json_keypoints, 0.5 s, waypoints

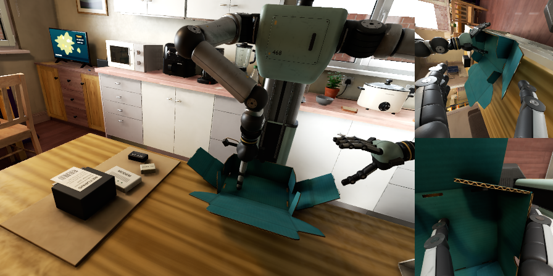R 377 -64 852, -19 0 -98, -98 -4 19, 126, tips 0 -76 145, 23 75 147, 0 73 147, -23 76 147. L 386 239 994, 19 -89 -42, -9 41 -91, 126, tips 0 75 145, 23 -74 147, 0 -74 147, -23 -74 146. Base. Camera 1094 13 1313, -86 -29 -43, -36 93 9
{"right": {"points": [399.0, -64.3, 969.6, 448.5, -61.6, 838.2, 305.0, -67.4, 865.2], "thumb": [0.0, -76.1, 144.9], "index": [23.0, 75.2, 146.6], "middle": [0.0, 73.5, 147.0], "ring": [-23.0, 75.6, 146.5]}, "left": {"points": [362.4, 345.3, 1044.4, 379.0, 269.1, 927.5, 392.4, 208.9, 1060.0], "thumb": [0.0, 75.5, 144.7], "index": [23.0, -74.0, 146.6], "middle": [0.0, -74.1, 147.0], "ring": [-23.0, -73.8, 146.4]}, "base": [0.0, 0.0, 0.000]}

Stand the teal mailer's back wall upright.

{"right": {"points": [424.1, -62.8, 961.7, 461.9, -60.2, 829.6, 331.9, -66.3, 860.0], "thumb": [0.0, -68.2, 147.6], "index": [23.0, 72.9, 146.6], "middle": [0.0, 72.1, 147.6], "ring": [-23.0, 73.6, 146.6]}, "left": {"points": [401.7, 344.1, 1049.1, 425.5, 274.1, 929.6, 439.6, 209.3, 1059.7], "thumb": [0.0, 75.0, 145.3], "index": [23.0, -74.4, 145.8], "middle": [0.0, -74.0, 147.1], "ring": [-23.0, -74.4, 146.5]}}
